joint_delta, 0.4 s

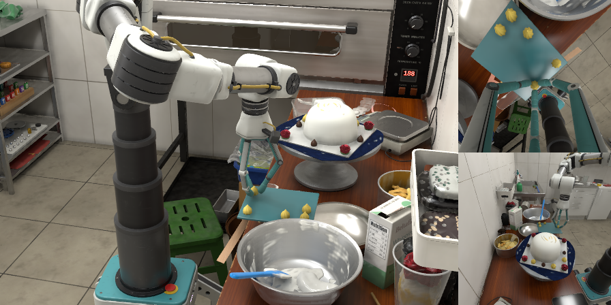R joints 78 66 -101 119 -106 74 49, 363 -243 894, 0 0 -100, -99 -14 0, 17, tips 0 -15 199, 13 8 199, -12 7 199. Torso joints 453. Base. Camera 475 -1476 1628, -12 88 -46, 99 13 -1

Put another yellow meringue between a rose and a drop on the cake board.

R567434547464590581518485t500502500i496497498m504498499 B500500500
